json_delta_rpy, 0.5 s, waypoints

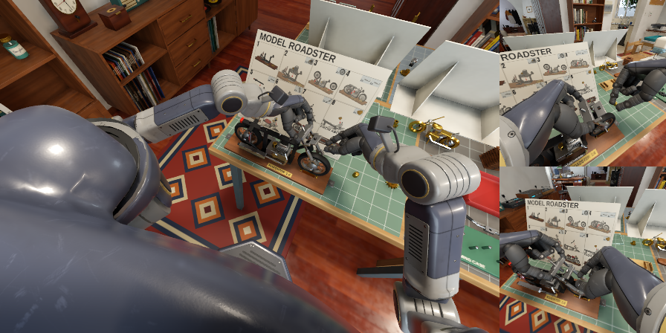R 425 -10 191, 0 62 -79, 100 -1 0, 0, tips 14 36 124, 17 54 126, 6 44 74, -10 40 66, -21 39 60. L 443 68 186, 0 -62 -79, -98 17 -13, 29, tips 16 -17 124, 16 -77 125, 7 -45 63, -10 -42 56, -22 -42 51. Base. Head 29 62. Camera 69 32 604, 43 23 -87, 48 -88 1

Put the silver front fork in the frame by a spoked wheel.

{"right": {"position": {"x": -0.2, "y": -0.2, "z": 0.5}, "thumb": {"thumb_x": 1.1, "thumb_y": 5.6, "thumb_z": 0.7}, "index": {"index_x": -0.1, "index_y": -2.3, "index_z": 0.0}, "middle": {"middle_x": 0.0, "middle_y": 0.2, "middle_z": 0.4}, "ring": {"ring_x": -0.1, "ring_y": -0.4, "ring_z": 0.7}, "little": {"little_x": 0.2, "little_y": 0.1, "little_z": 0.4}}, "left": {"position": {"x": -2.3, "y": -2.7, "z": 3.1}, "rotation": {"roll": 5.6, "pitch": 2.7, "yaw": 4.2}, "grip": 0.14, "thumb": {"thumb_x": 4.3, "thumb_y": -41.9, "thumb_z": -15.1}, "index": {"index_x": 4.7, "index_y": 42.5, "index_z": -16.1}, "middle": {"middle_x": 0.0, "middle_y": 0.7, "middle_z": -0.4}, "ring": {"ring_x": -0.1, "ring_y": -0.2, "ring_z": -0.3}, "little": {"little_x": 0.6, "little_y": 0.8, "little_z": 0.7}}, "base": {"forward": 0.1, "left": 0.0, "turn_left": 0.0}}
